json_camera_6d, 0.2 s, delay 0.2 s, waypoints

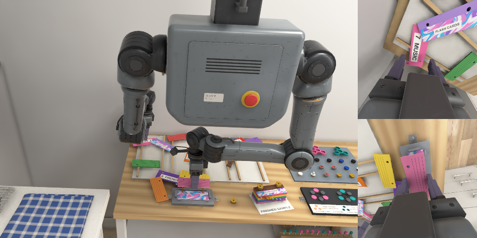R 61 249 1248, -4 86 51, -1 51 -86, 49. L -183 74 1560, -15 85 50, 38 52 -77, 62. Base. Camera 1692, 5 -86 -51
{"right": {"position": [0.061, 0.249, 1.248], "rotation": [0.999, 0.040, 0.014, -0.008, 0.508, -0.861], "gripper": 0.049}, "left": {"position": [-0.183, 0.074, 1.560], "rotation": [0.911, -0.073, 0.405, 0.382, 0.516, -0.767], "gripper": 0.062}, "base": [0.000, 0.000, 0.000]}

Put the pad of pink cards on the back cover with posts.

{"right": {"position": [0.060, 0.251, 1.246], "rotation": [0.999, 0.040, 0.015, -0.007, 0.508, -0.861], "gripper": 0.044}, "left": {"position": [-0.182, 0.074, 1.560], "rotation": [0.909, -0.070, 0.411, 0.386, 0.513, -0.767], "gripper": 0.062}, "base": [0.000, 0.000, 0.000]}
